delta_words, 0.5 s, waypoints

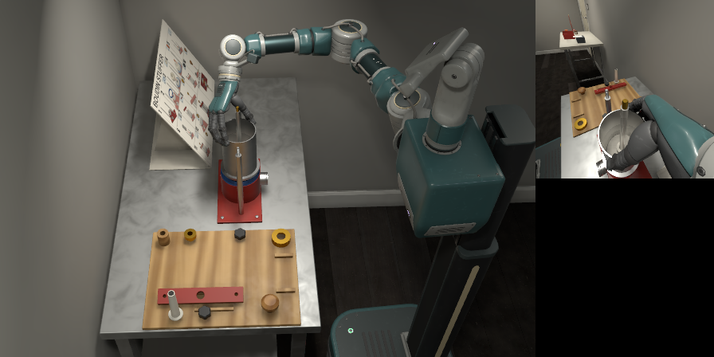R -81 1181 1223, 40 84 -36, -68 1 -73, 90, tips 15 -7 124, 20 98 126, 4 98 125, -13 94 122, -28 95 107. Base. Camera 1428, 0 75 67, 100 0 0

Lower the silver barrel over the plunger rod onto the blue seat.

R down 14 tipaway 0 close 15t501525503i500485502m500490500r501495501l500500500 B500501500
